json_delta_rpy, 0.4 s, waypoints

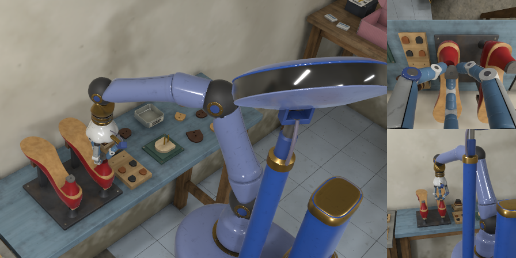R 474 182 193, 0 -1 -100, 52 85 0, 16, tips 0 -17 146, 14 9 146, -14 6 146. Base. Camera -392 917 1373, 44 -59 -68, -73 -67 12

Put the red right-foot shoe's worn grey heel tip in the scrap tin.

{"arm": {"position": {"x": 0.0, "y": -8.6, "z": 11.4}, "rotation": {"roll": 0.4, "pitch": 0.5, "yaw": 0.0}, "grip": 0.01, "thumb": {"thumb_x": 0.0, "thumb_y": 22.1, "thumb_z": -12.1}, "index": {"index_x": -27.1, "index_y": -17.9, "index_z": -21.0}, "middle": {"middle_x": 26.9, "middle_y": -14.0, "middle_z": -20.0}}, "base": {"forward": 0.0, "left": -0.2, "turn_left": 0.0}}
